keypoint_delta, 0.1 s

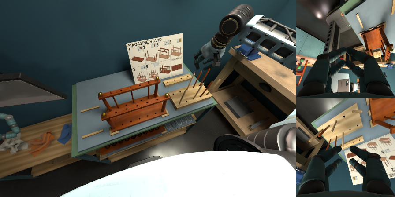R 268 365 441, -1 97 26, -99 -4 11, 18, tips 19 -17 131, 19 17 131, -19 17 131, -19 -17 131. L -449 367 105, 59 79 -14, 23 0 97, 0, tips 19 8 130, 19 -5 130, -19 -7 131, -19 6 130. Base. Head -16 57. Camera 1471, 0 84 55, 100 0 0

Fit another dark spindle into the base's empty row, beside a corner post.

R565511501508501497499501503t500499500i500501500m500500500r500500500 L500500500500500500500500500t500498499i500504499m500504499r500497499 B500500500
